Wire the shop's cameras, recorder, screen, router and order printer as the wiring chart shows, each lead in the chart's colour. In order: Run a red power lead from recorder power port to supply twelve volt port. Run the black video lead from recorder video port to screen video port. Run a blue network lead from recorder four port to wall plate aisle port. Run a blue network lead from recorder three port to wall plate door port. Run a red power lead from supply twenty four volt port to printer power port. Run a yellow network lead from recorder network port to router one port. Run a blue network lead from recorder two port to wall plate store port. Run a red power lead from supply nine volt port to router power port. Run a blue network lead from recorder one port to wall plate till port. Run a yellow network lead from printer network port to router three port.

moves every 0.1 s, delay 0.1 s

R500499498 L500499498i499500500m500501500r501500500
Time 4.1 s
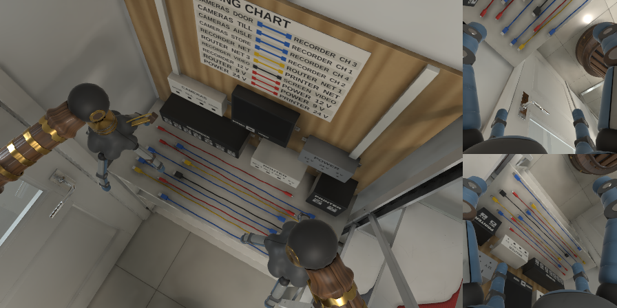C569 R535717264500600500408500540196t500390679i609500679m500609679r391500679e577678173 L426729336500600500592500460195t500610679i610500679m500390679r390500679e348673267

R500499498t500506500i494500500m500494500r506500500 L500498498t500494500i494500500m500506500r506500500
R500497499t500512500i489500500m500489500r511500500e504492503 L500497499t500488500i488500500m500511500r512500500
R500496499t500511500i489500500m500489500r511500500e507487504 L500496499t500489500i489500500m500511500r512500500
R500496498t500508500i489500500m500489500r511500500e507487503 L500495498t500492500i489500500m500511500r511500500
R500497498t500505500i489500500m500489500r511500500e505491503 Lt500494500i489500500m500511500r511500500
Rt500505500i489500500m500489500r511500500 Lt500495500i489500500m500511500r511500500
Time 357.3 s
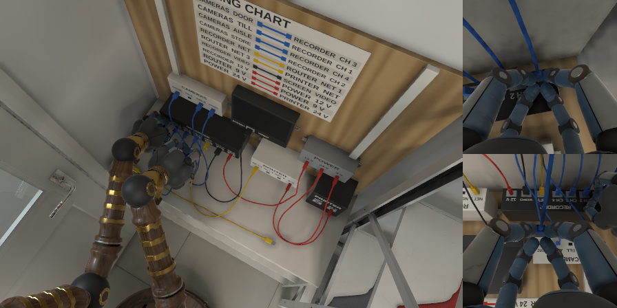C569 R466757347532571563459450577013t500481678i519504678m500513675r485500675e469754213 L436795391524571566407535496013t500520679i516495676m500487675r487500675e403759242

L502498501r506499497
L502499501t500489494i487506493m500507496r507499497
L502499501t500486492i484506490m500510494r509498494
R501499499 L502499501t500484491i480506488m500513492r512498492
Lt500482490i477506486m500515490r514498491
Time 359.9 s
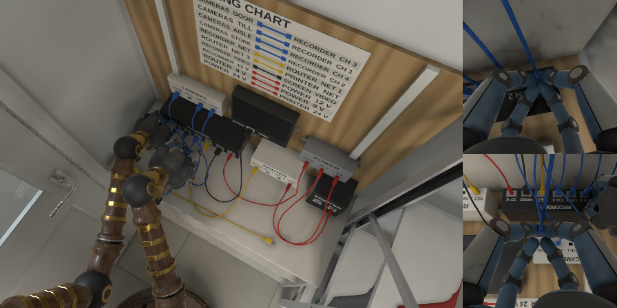C569 R466757347532571563459450577013t500481678i519504678m500513675r485500675e469754213 L437795394524570567407536497008t500518678i515493676m500490673r494503671e405758244

Lt500501500i501501500m500499500r499500500
Lt500501500i501501500m500498500r498500500
Lt500502499i502501499m500497500r497499499
L501501499t500503499i503501499m500496500r498499500
hold
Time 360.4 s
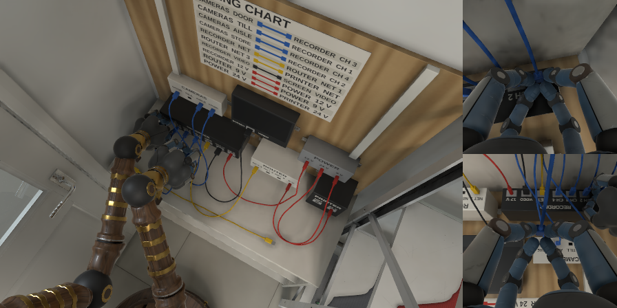C569 R466757347532571563459450577013t500481678i519504678m500513675r485500675e469754213 L437796394524570567407536496012t500521678i518493676m501489672r491504670e405758244

L501500498t500503500i503501500m500493502r497499501
L497495491498499498500t500504501i507505503m499486506r490498505
L492489483497499496500i509506504m499482508r487497507e493504492
L486486475497499495500i508506504m499489505r488497506e483507486
L481487469497498495500i503503502m500497502r492498504
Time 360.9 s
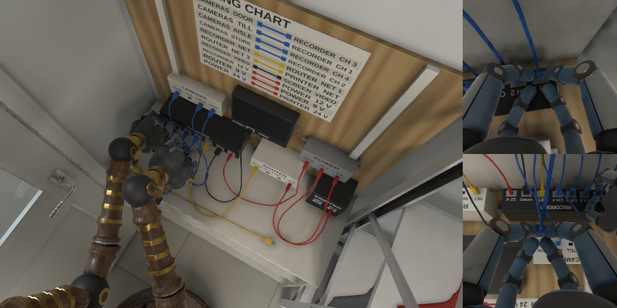C569 R466757347532571563459450577013t500481678i519504678m500513675r485500675e469754213 L435793389526571565408539494032t500526679i526498678m500474678r480502676e402760242

L478489465498499496500i500501500r495499502
L477491464498500497500
R495498502 L476492464498500498500
R488497505 L477493464499500498500r499500500
R482497509 L476493463499500497500e445499480
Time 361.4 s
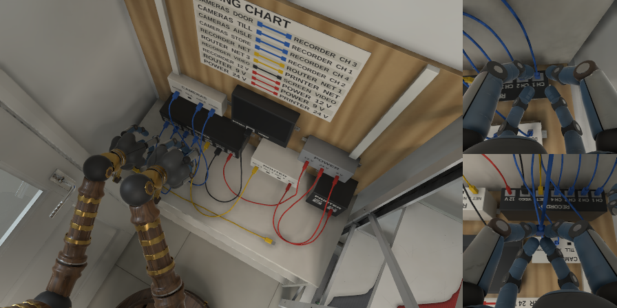C569 R464756348532571563459450577013t500481678i519503678m500513675r485500675e469754214 L423788370529572563411544491033t500527679i527500679m500473679r474500679e375765231

R474495513 L474492461498500497500
R470494519 L476492462498500498500
R470494525i493494497 L485493477498500498500
R476495530t501507497i492494496m500498499r502500499 L494494492
R489498534t501508497i490493496m500497499r503500499e488479527 L498495498499500499500
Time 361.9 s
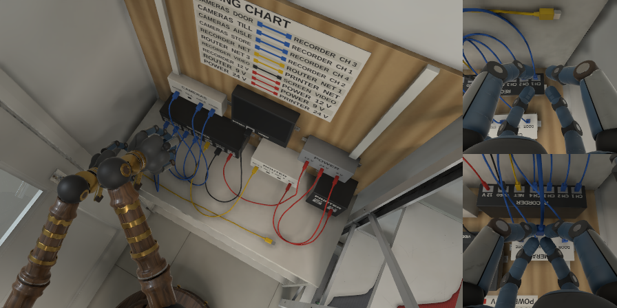C569 R449754359533571563459451577013t500481678i519504678m500513675r485500675e463747224 L412784354531572562413548489033t500527679i527500679m500473679r474500679e349763220

R501500535t501508496i489493495m500496498r504500498 L500497499499500499500
R509501532t501509496i488493494m500495498r505500498 L500498499
R514502530t501510495i487492493m499495497r505500497
R517502529t501510494m499495497r505501497
R517502527501499500500t501510494
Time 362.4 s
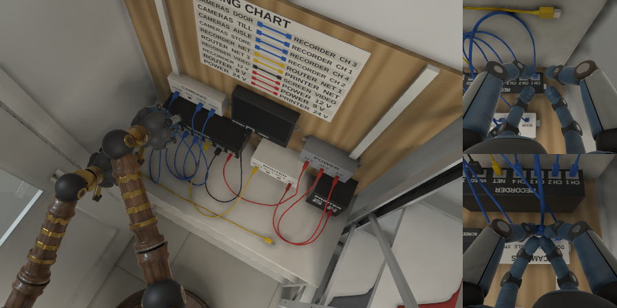C569 R451756378533571562460451577008t500481679i518504678m501509674r489498674e460736238 L412783354532572562413549488033t500527679i527500679m500473679r474500679e349763220

R515502522t501509495
R511501515t501509495
R507499507
Rt501508496i489492494m499498499r502502499
Rt501506497i492492496m499500501r499502501
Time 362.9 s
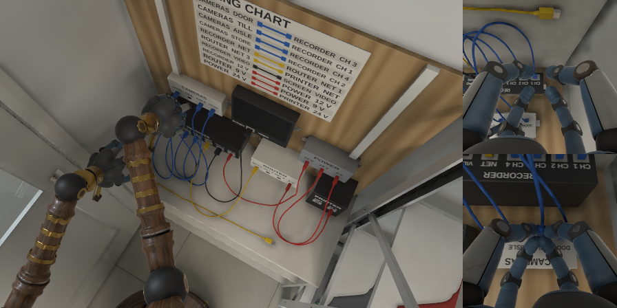C569 R457757388532571563459451577008t500482678i518504678m501509674r489498673e461729245 L412783354532572561413549488033t500527679i527500679m500473679r474500679e349763220

Rm499500500
Rt501505498i495493498m499503502r497501502
Rt501505497i494493497m499503501
Ri493493496m499502500r499501500
R501499501499499499500t501507497i492493496m499500500
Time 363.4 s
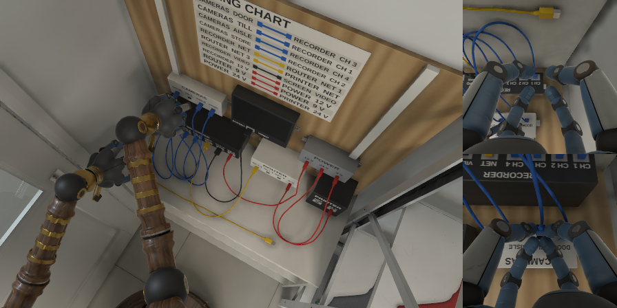C569 R457757388532571563459451577012t500481679i519504678m500512675r486499676e462730245 L412783354532572561413549488033t500527679i527500679m500473679r474500679e349763220

R503498505498498497500
R504497508497498496500t501507497m500499500
R504497509496498496500
R504497509
R505498507499499499500t501507496
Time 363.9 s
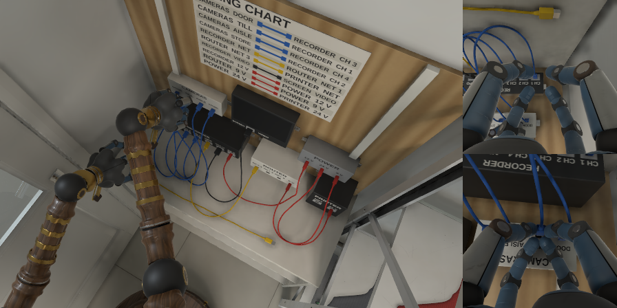C569 R458756392534572560454457578012t500481679i518504678m500512675r486500675e461724249 L412783354532572561413549488033t500527679i527500679m500473679r474500679e349763220

R505498505t501507496
R504499503t501507496
R503499502t501507496
R502498502
hold
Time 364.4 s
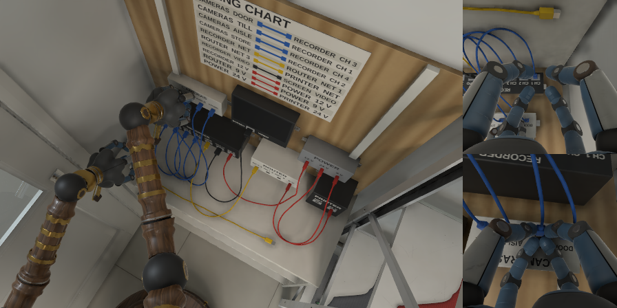C569 R460756395534572560453458578012t500481679i518504678m500512675r486500675e462721252 L412783354532572562413549488033t500527679i527500679m500473679r474500679e349763220

Rt501508496i491493495m500498499r502500499
Rt501509495i489492494m500496497r504500498
Rt501510494i488492493m500495496r506500497
Rt501511494i487492492m500494496r506500496
Rt501513493i484491491m499492495r508501495
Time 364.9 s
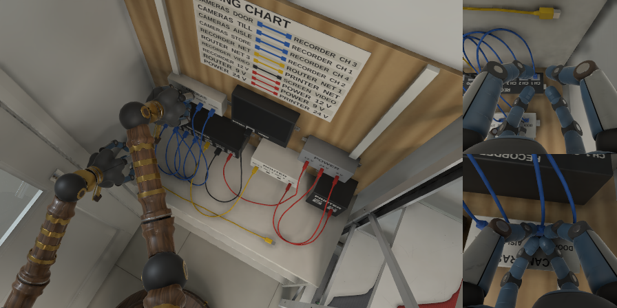C569 R460756396534572560453458578009t500481678i518504677m501510673r489499674e462720253 L412783354532572561413549488033t500527679i527500679m500473679r474500679e349763220

Rt501519489i475491484m499483489r516501489
Rt501523486i470491480m498479485r520502486
R502499500t501523486
R503500502t501523485
Rt501523485i471490480
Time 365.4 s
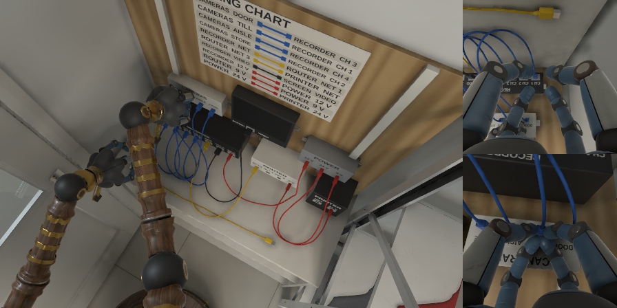C569 R460756396534572560453458577007t500482678i516505677m502508672r494496671e462720253 L412783354532572562413549488033t500527679i527500679m500473679r474500679e349763220

hold
hold
R502500499
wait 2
R502500500
R503501502
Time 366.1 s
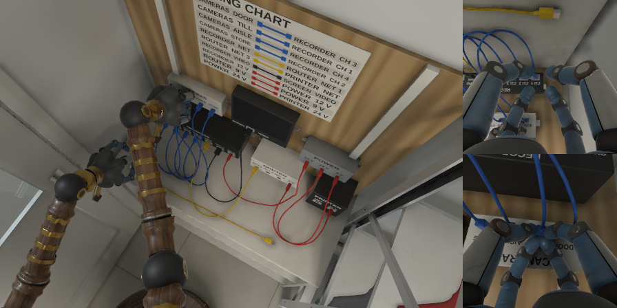C569 R460756396534572560453458577007t500482678i516505677m502508672r494496671e462719253 L412783354532572561413549488033t500527679i527500679m500473679r474500679e349763220

R504501503
R504502504
R505503505
R505503505t501523485i471489480m498481486
R506503506
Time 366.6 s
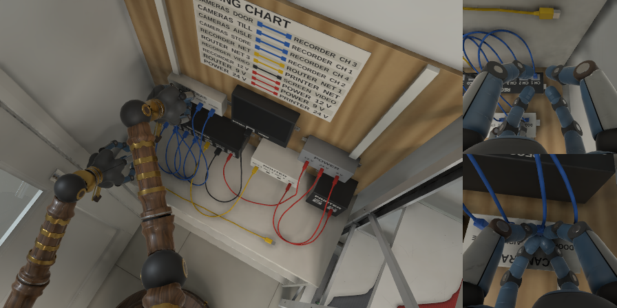C569 R461756397534572560453458578007t500482678i517504677m502508672r494496670e462718254 L411783354532572562413549488033t500527679i527500679m500473679r474500679e349763220

R506504507t500522486i470496480m498480486
R506504506
hold
hold
hold
R503504501
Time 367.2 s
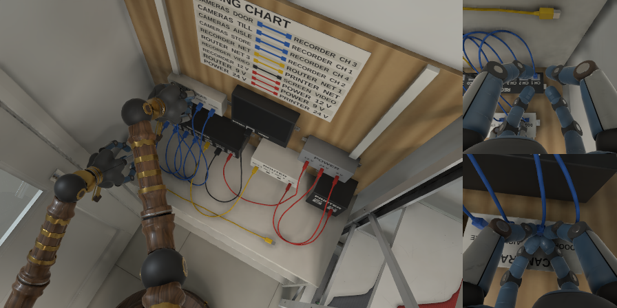C569 R461756398534572560453458578007t500481678i517504677m502507672r494496670e462717255 L411783354532572562413549488033t500527679i527500679m500473679r474500679e350763220

R502504499t500517490i477497485m498485490r512503492
R501504499t500506497i492499496m499494497r504501497
Rt500499500i501500500m501500500r500499500
R502503499t500499500m500501500r499500500
Rt500498500i501499500m500502500r498500500
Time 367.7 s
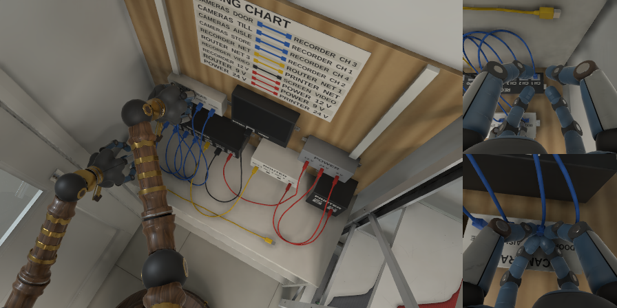C569 R461756398534572560453458577009t500480678i518505677m502508673r493495671e462718254 L412783354532572561413549488033t500527679i527500679m500473679r474500679e349763220

Rt500498500i501499500m500502500r498501500
Ri501499499r498501500
Rt500499499i501499499r498501500
R500500497t500499499i502499499m500501499r497501500
R496495490501501502500t500496500i506497500m499509502r488503505
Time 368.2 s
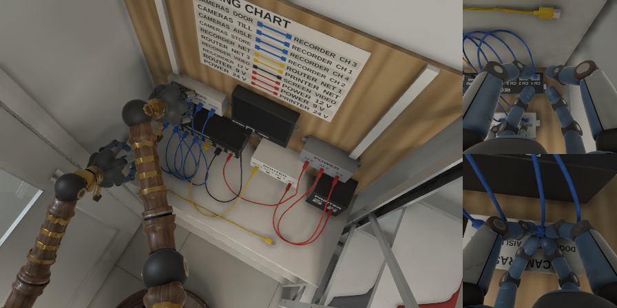C569 R461757398535572560453458577014t500478678i520505677m502511673r492495670e462718254 L412783354532572561413549488033t500527679i527500679m500473679r474500679e349763220

R492489481502502503500i506496502m498513505r482504509
R490487470502503503500m498512505r487503507
R490489461501503503500t500499501m499508504
R490493454501503503500r498500501
R491496449501503502500r498500501
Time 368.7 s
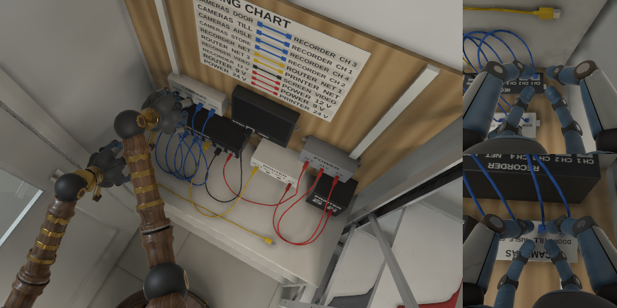C569 R457752386533572561458454578031t500473678i526501679m500524678r475500678e462729245 L412783354532572561413549488033t500527679i527500679m500473679r474500679e349763220

R497499446501502501500
R504501446
R510504447500501501500
R514505448
R518506449
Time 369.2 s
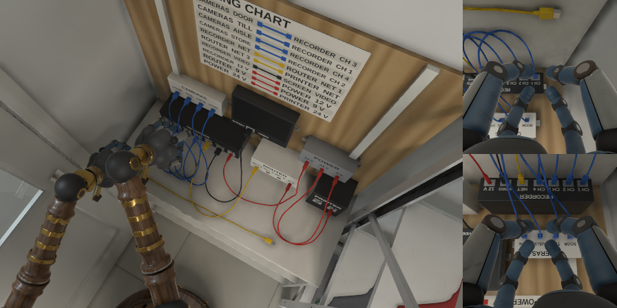C569 R457752357532572562461450577033t500473679i526501679m501526679r474500679e465747224 L412783354532572561413549488033t500527679i527500679m500473679r474500679e349763220

R521507450
R523508451499502499500
R525508452499503499500
R528509455500504500500
R532509459500506500500
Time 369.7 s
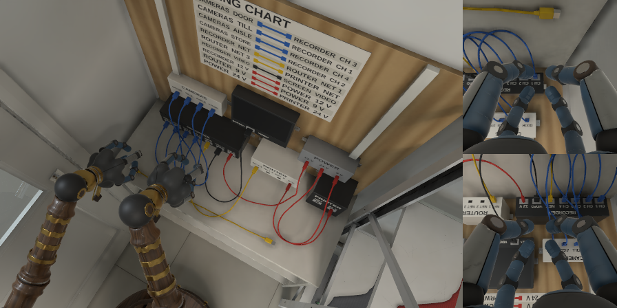C569 R468756330533572561462451578033t500473679i526501679m501526679r474500679e471759201 L412783354532572561413549488033t500527679i527500679m500473679r474500679e349763220

R538510465499508499500 L501499498500497500500
R542511471499509499500 L501499498500493500500
R544512473500512500500 L501499497500489500500
R541512472500514500500 L501499496501487500500
R535511472500516499500 L501499494501486500500
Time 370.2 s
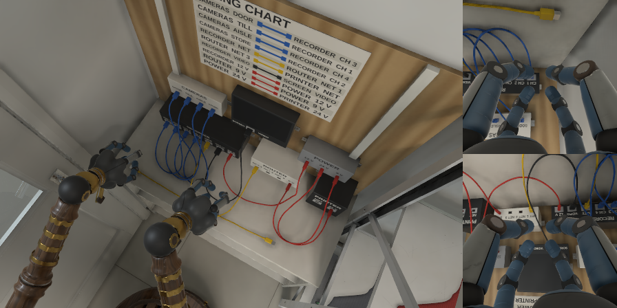C569 R490762312541572556475450583033t500473679i526501679m501526679r474500679e476764184 L412783354526572564415549479033t500527679i527500679m500473679r474500679e350763219

R527511474499518499500 L500499494500484500500
R519510478499519500500 L500498495500483500500
R513509483500519500500 L501499495500482500500
R512508488500519499500 L502499495500482501500
R513507491499519499500 L502499495500483501500
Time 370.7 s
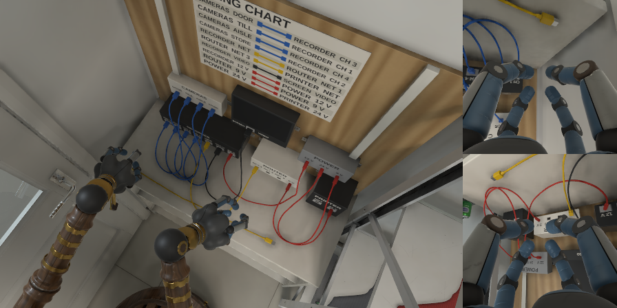C569 R504768299557572539503450587033t500473679i526501679m501526679r474500679e477764180 L411783352506572569426549455033t500527679i527500679m500473679r474500679e354764219

R513507492499519500500 L501499495500483500500
R513507492500519500500 L501499496500483500500
R513507493500518500500 L502499496500483501500
R514508493500518500500 L502499495500483501500
R514509493500518500500 L501500496499482500500
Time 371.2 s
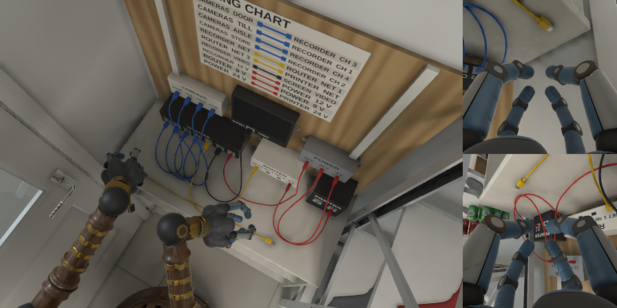C569 R512773295568572516533451580033t500473679i526501679m501526679r474500679e476763188 L411783350483572568444550434033t500527679i527500679m500473679r474500679e364765223

R514512494500518500500 L502501497500482500500
R516516495499518500500 L503504498500483500500
R516520495500518501500 L503508499500483500500
R516524497500518501500e498494519 L503510501500483501500
R517528498500518500500 L504513502499483501500
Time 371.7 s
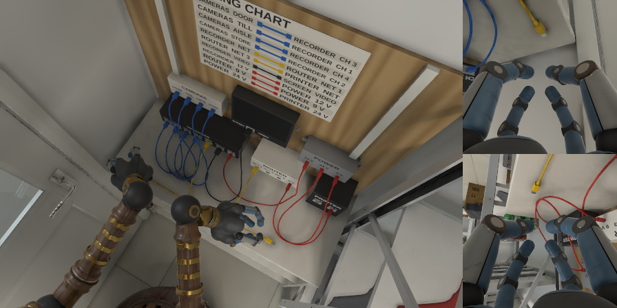C569 R521781291569572492559451564033t500473679i526501679m501526679r474500679e477761197 L411785349462572558470550419033t500527679i527500679m500473679r474500679e377765228

R516530499500517500500 L504516503499483500500
R515528499500515501500 L505518503500483500500
R511523499501512501500 L505517503500484500500
R509517498501509500500 L504515503500486500500
R505509499 L503512503500489500500
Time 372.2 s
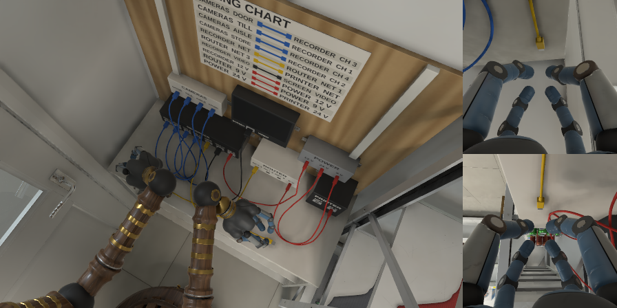C569 R529797291563572470576451543033t500473679i526501679m501526679r474500679e477757207 L412794351445572543497549413033t500527679i527500679m500473679r474500679e393763236

L502509502500492500500
L501505500500496499500
L500501499500499499500
hold
hold
